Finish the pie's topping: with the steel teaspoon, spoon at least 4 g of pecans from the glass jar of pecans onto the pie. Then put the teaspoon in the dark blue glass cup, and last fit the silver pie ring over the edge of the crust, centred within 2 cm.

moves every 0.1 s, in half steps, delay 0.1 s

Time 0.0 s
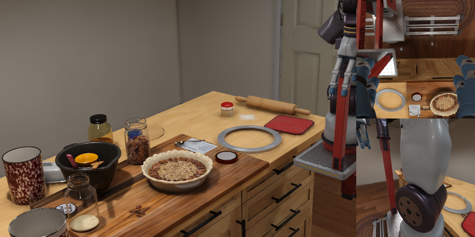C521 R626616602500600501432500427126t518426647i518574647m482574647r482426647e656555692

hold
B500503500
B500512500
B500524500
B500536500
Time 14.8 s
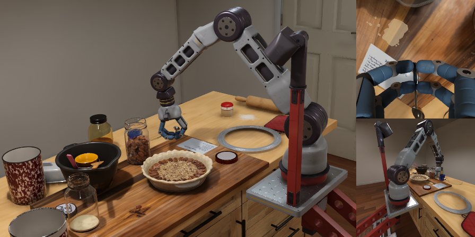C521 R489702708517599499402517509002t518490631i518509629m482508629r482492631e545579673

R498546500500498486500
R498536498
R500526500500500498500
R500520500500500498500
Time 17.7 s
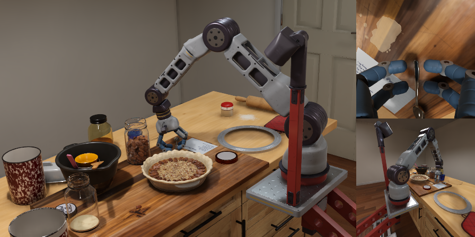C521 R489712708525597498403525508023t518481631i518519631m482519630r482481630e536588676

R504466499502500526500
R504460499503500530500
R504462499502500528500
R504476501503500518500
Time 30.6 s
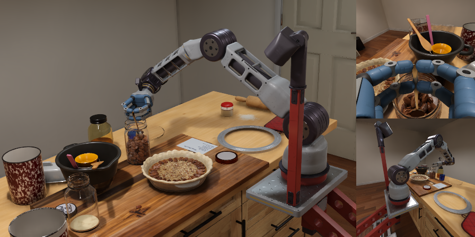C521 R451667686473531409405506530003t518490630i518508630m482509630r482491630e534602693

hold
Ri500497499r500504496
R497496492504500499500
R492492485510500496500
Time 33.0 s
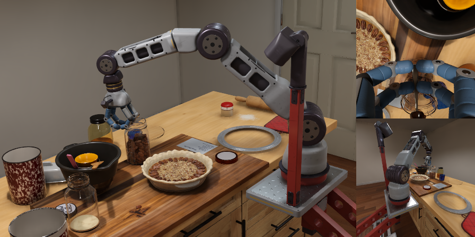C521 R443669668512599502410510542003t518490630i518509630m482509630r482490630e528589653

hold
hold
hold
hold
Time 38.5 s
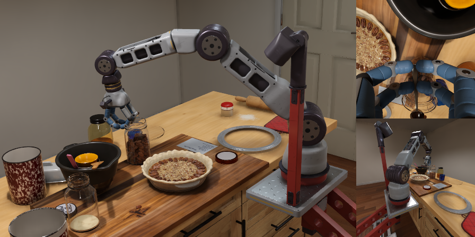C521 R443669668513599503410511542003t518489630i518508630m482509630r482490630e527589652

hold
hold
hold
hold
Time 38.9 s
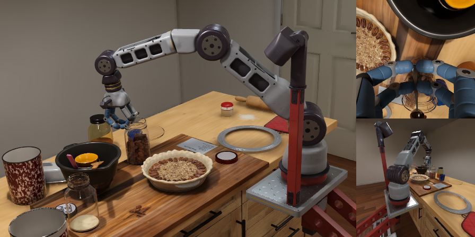C521 R443669668513599503410511542003t518489630i518508630m482509630r482490630e527589652

hold
hold
hold
hold
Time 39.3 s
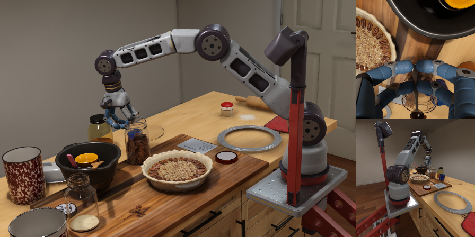C521 R443669668513599503410511542003t518489630i518508630m482509630r482490630e527589652

hold
hold
Rm500498499
hold
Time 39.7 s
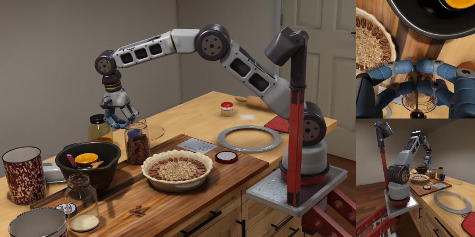C521 R443669668513599503410511542003t518489630i518508630m482509630r482490630e527589652

hold
hold
hold
hold
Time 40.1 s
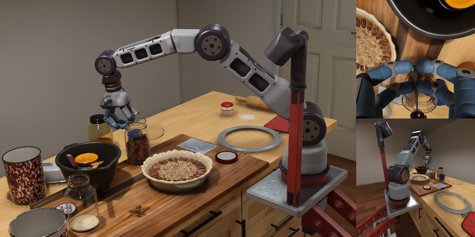C521 R443669668513599503410511542003t518489630i518508630m482509630r482490630e527589652

hold
hold
hold
hold
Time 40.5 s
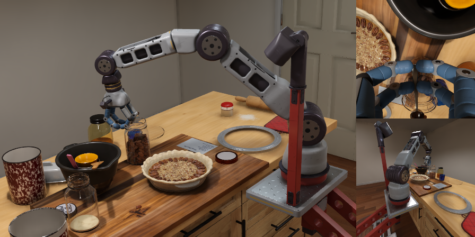C521 R443669668513599503410511542003t518489630i518508630m482509630r482490630e527589652

hold
hold
hold
hold
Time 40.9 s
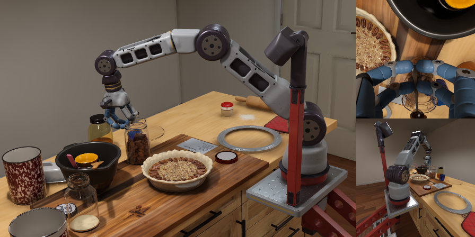C521 R443669668513599503410511542003t518489630i518508630m482509630r482490630e527589652

hold
hold
hold
hold
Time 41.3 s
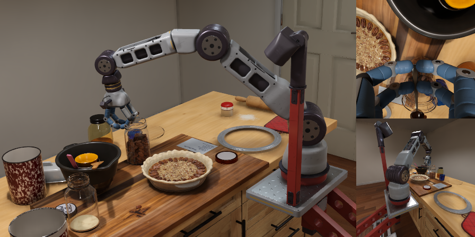C521 R443669668513599503410511542003t518489630i518508630m482509630r482490630e527589652

hold
hold
hold
hold
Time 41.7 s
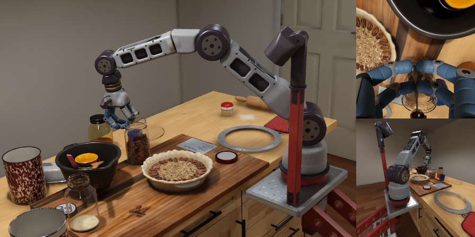C521 R443669668513599503410511542003t518489630i518508630m482509630r482490630e527589652

hold
hold
hold
hold
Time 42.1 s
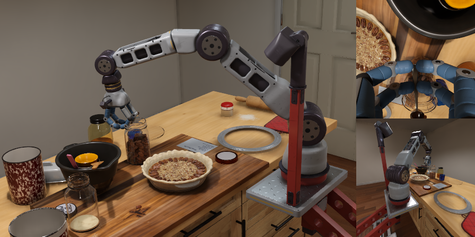C521 R443669668513599503410511542003t518489630i518508630m482509630r482490630e527589652

hold
hold
hold
hold
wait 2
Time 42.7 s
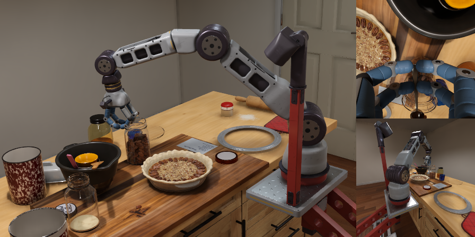C521 R443669668513599503410511542003t518489630i518508630m482509630r482490630e527589652

hold
R521496468500500502500
R543494438499500504500i500495496m500498500r500504497
R555490424499500506500
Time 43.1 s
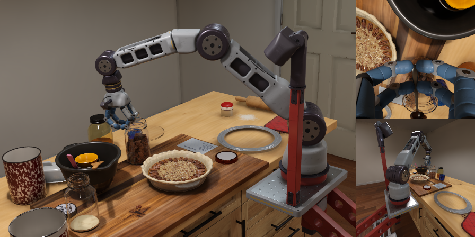C521 R445669666513599503410510542003t518489630i518508630m482509630r482490630e529588651

R553498427499500506500
R553510425497500505500
R549530427494500503500
R547544430494500503500
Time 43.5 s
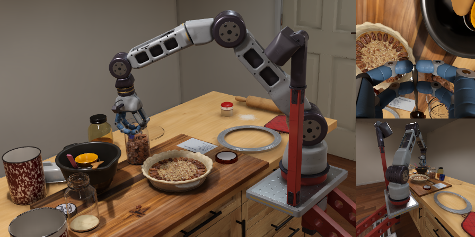C521 R456669649508600502409506542003t518489630i518508630m482508630r482490630e541576644

R547548430494500503500
R545554430494500501500
R545554430494500501500
R547554430492500503500
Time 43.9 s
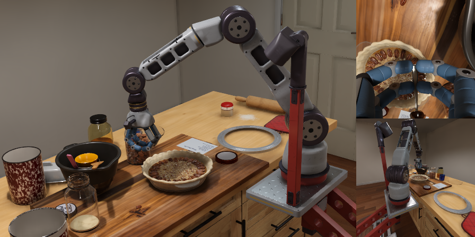C521 R466679634506600498409506541003t518489630i518508630m482508630r482490630e546573638

R545552430492500503500
R537546429488500504500
R527538429483500507500
R508518434469500511500
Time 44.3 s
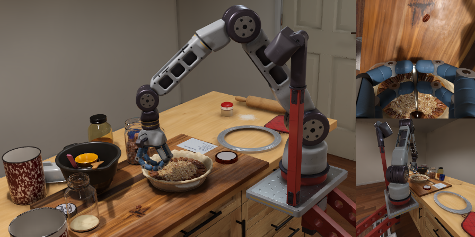C521 R475690618504600492409506541003t518489630i518508630m482508630r482490630e548572633

R491498443460500515500
R486480464456500517500
R491468479455500519500
R495464495455500519500
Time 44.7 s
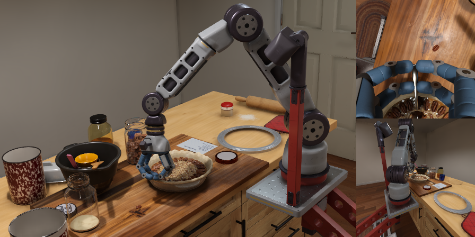C521 R474691606494594468408507539003t518489630i518508630m482508630r482490630e550570634

R499468504456498517500
R502472512458498517500
R505474515458500517500
R507476517462500516500
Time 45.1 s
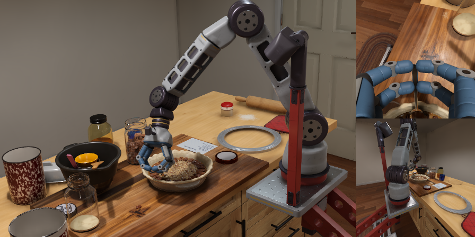C521 R474684605482578440407507537003t518489630i518508630m482508630r482490630e553569641

R507482519466500514500
R507482519468500513500
R505484521470500513500
R507486519472500513500
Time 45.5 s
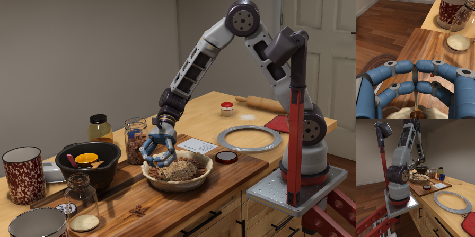C521 R475679608474557422407506535003t518489630i518508630m482508630r482490630e551570648

R507488519473500510500
R509490519477498510500
R510488523481498507500
R511480529
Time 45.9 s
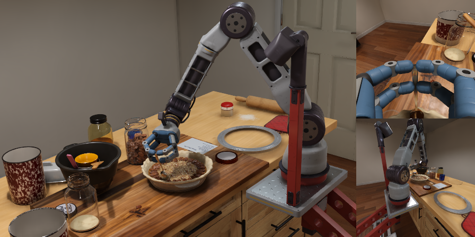C521 R477675612470539413406505534003t518489630i518508630m482508630r482490630e548573654

R513474530498500500500
R509480521502500500500
R503494508
hold
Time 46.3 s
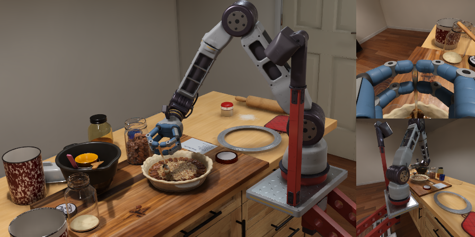C521 R479671618470535411406505534003t518489630i518508630m482508630r482490630e550571657

hold
hold
hold
hold
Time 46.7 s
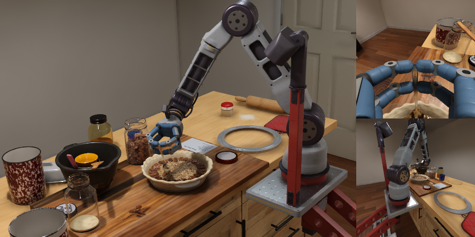C521 R479671618470535411406505534003t518489630i518508630m482508630r482490630e550571657

R500498500
hold
hold
hold
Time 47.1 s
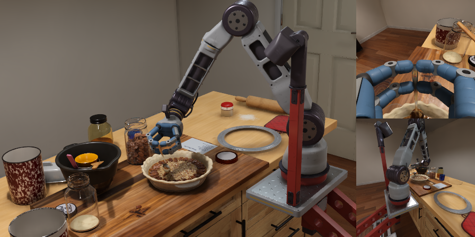C521 R479671618470535411406505534003t518489630i518508630m482508630r482490630e551571657

hold
hold
hold
hold
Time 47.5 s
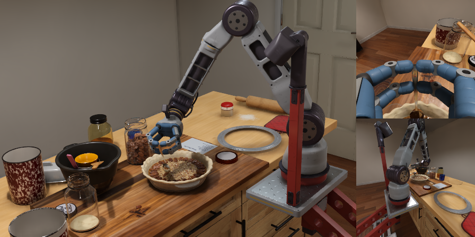C521 R479671618470535411406505534003t518489630i518508630m482508630r482490630e551571657

hold
hold
R494514485519500493500
R487528470540502485500
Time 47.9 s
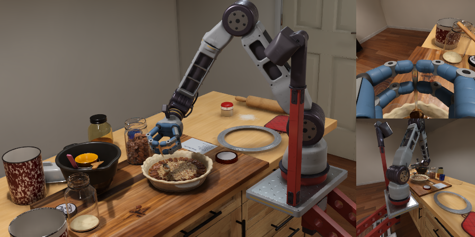C521 R479671618470535411406505534003t518489630i518508630m482508630r482490630e551571657

R485532460548502484500
R486534464548504484500
R486534462550504484500
R486530462548502484500
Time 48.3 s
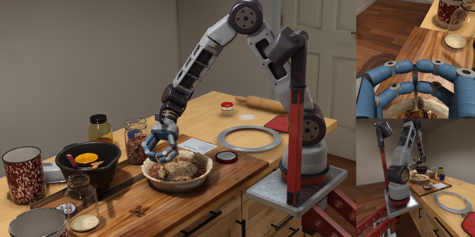C521 R476678611475564427407505536003t518489630i518508630m482508630r482490630e555568648

R484524466535502488500
R488514474517502495500
R494502487492502503500
R499488496473500510500
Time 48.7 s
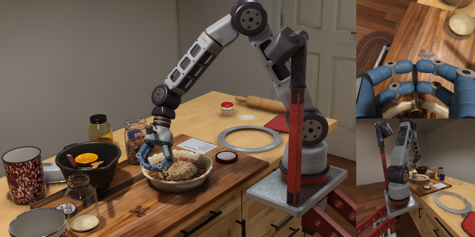C521 R473684605480582446408503539003t518489630i518508630m482508630r482490630e555567639

R504482510466500514500
R506480513468500515500
R507482517470500513500
R506482515472500513500
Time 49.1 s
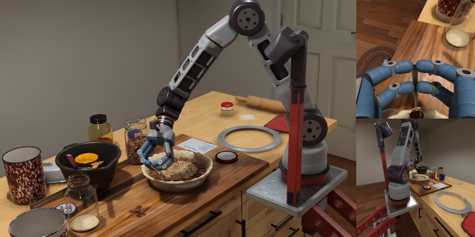C521 R474680605473567431408503538003t518489630i518508630m482508630r482490630e554568644

R505486517475500510500
R505488517477500510500
R507490519477500510500
R509488517479500509500
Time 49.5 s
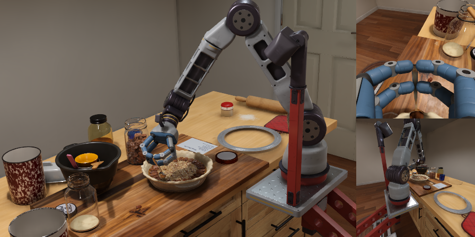C521 R475677608468551420408502538003t518489630i518508630m482508630r482490630e552570649

R507488517481500507500
R507488519483500507500
R511484531
R516480536500500500500
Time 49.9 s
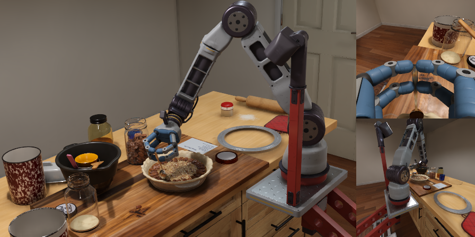C521 R476674612465537414408502538003t518489630i518508630m482508630r482490630e549572654

R512486524504498497500
hold
hold
hold
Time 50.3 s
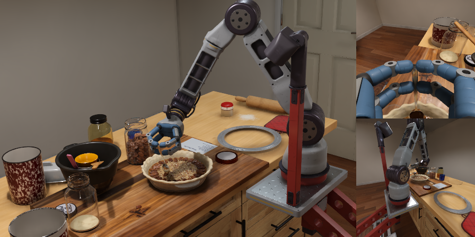C521 R479671617466537414407502538003t518489630i518508630m482508630r482490630e552570656

hold
hold
R493512483517500493500
R487524468536500484500
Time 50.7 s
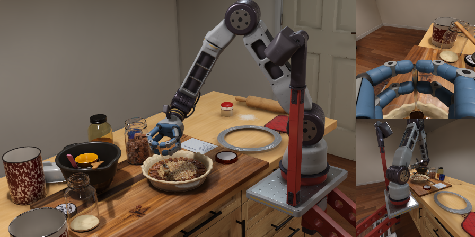C521 R479671617466537414407502537003t518489630i518508630m482508630r482490630e552570656

R485528460544502481500
R486532464546502483500
R486532462544500483500
R484528464540500483500
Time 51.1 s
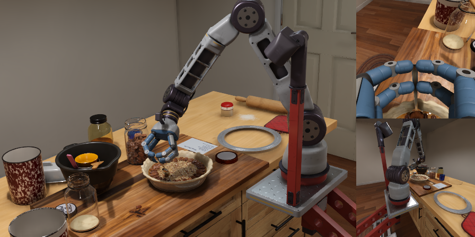C521 R476678610472564428408503538003t518489630i518508630m482508630r482490630e556567647

R488516476521502493500
R496500488498502502500
R502490502477500508500
R506482509466500514500
